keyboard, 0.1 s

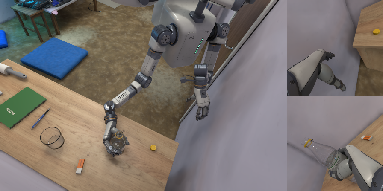R 8 703 211, 76 0 -65, -65 1 -76, 34, tips 15 18 124, 21 69 125, 4 64 126, -12 72 121, -27 88 109. L 374 676 428, 0 100 0, -35 0 94, 96, tips 15 12 123, 21 -106 124, 4 -106 125, -13 -107 122, -28 -104 102. Camera 792, 12 80 58, 99 -15 0

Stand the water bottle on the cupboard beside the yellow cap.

R> a1 r8 w1 x15
